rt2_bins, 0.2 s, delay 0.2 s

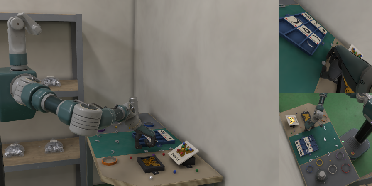R 547 -289 14, 0 0 -100, 99 -17 0, 17, tips 17 25 106, 17 69 108, 7 44 74, -10 41 66, -21 39 59. Base. Camera -128 -1411 573, 48 85 -22, 87 -49 1

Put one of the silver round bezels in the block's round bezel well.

0 131 128 120 128 128 126 211 128 128 128 128 128 128 128 128 128 128 128 128 128 128 128 128 128 128
